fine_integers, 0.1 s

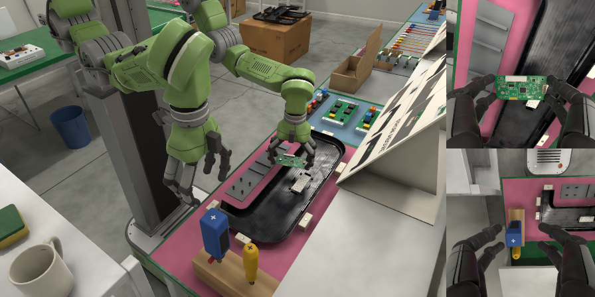R 497 -287 1058, 0 0 -100, -1 100 0, 60, tips 18 -38 147, 18 38 147, -18 38 147, -18 -38 147. L 498 94 835, 0 1 -100, 94 33 0, 85, tips 18 51 147, 18 -51 146, -18 -50 146, -18 51 147. Base. Camera 798 -567 1477, -50 58 -64, 79 61 -7
49671,-28750,105849,127,-31402,-17,5979,1842,-3811,14663,1842,3768,14673,-1842,3768,14673,-1842,-3768,14673,49766,9373,83463,-18098,-25636,-63,8545,1843,5089,14676,1842,-5056,14647,-1842,-5049,14634,-1842,5084,14653,0,0,0

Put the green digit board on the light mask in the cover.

49674,-28757,105843,128,-31407,-25,6017,1842,-3815,14664,1842,3756,14681,-1842,3757,14681,-1842,-3756,14681,51482,8470,83485,-12643,-28701,-50,7064,1843,4871,14687,1842,-4727,14662,-1842,-4716,14648,-1842,4745,14667,11,-1,-1
